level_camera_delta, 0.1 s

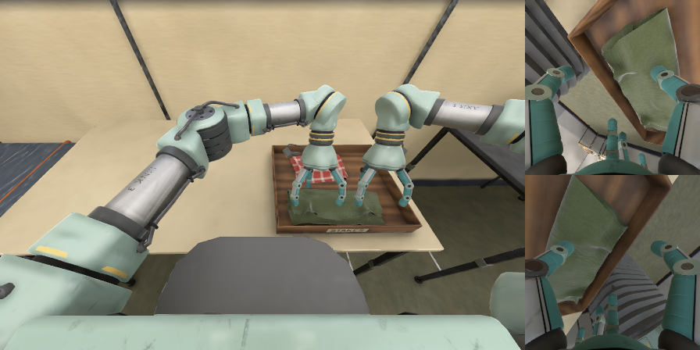R 317 423 276, 0 88 -47, 0 -47 -88, 120, tips 0 -68 146, 59 34 147, -59 34 147. L 147 425 279, 0 88 -47, 0 47 88, 119, tips 0 68 146, 59 -34 147, -58 -34 146. Base. Head 0 50. Camera 531, 0 77 64, 100 0 0

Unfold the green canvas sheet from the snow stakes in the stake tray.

R500516503496500500501t500500500i501500500m500500500 L499515506497500500501t500500500i500500500m500500500 B500500500
